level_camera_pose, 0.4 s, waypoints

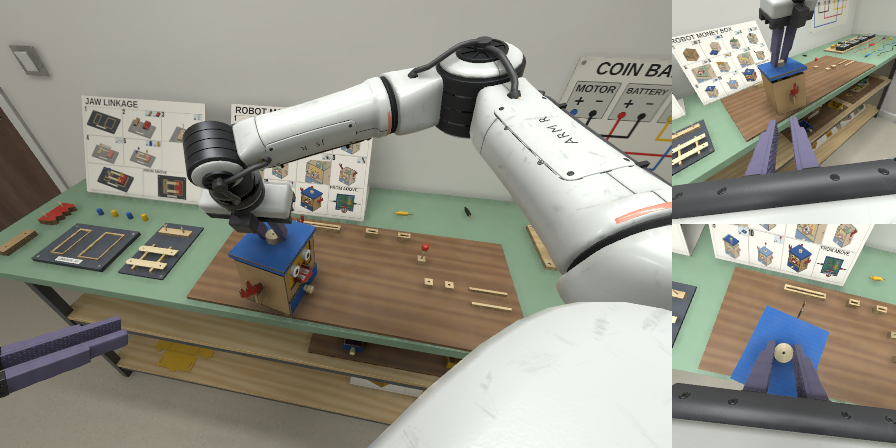R -122 385 432, 6 87 48, 99 0 -12, 28. L -322 399 229, 64 39 66, 72 0 -70, 20. Base. Head -39 40. Camera 558, 0 64 77, 100 0 0
R469596358506587548599500488028 L419600307564539566572500430020 B500500500 E500500

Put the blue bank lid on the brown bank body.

R469599358506587548599500488000 L420600307
